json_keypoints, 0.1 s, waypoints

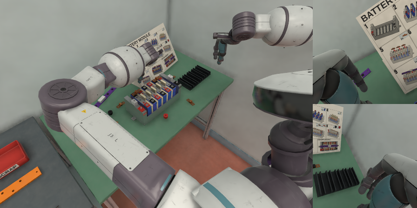R 638 -338 300, -1 0 -100, 84 -54 -1, 21, tips 21 37 154, 34 79 155, 9 79 155. L 857 47 170, 1 0 -100, -92 -39 -1, 10, tips 21 -36 153, 23 -80 155, 8 -54 93. Base. Camera 101 331 850, 58 -32 -75, -50 -87 -2
{"right": {"points": [638.5, -337.3, 419.6, 620.3, -326.4, 299.7, 654.9, -348.7, 299.5], "thumb": [21.5, 37.4, 153.8], "index": [33.8, 79.0, 154.9], "middle": [8.7, 79.0, 155.0]}, "left": {"points": [855.1, 47.0, 289.6, 842.7, 40.9, 169.4, 870.6, 52.6, 169.8], "thumb": [21.5, -36.4, 153.3], "index": [23.4, -79.9, 154.5], "middle": [8.4, -54.2, 93.0]}, "base": [0.0, 0.0, 0.000]}

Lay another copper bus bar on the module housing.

{"right": {"points": [638.3, -338.0, 419.7, 620.3, -326.6, 299.8, 654.9, -349.2, 299.6], "thumb": [22.2, 36.5, 153.8], "index": [33.8, 78.8, 154.9]}, "left": {"points": [859.3, 99.6, 282.1, 846.8, 93.8, 161.9, 875.8, 105.1, 162.4], "thumb": [21.4, -36.6, 153.3], "index": [23.3, -79.8, 154.5], "middle": [8.4, -54.3, 93.2]}, "base": [-0.4, 0.4, 0.000]}
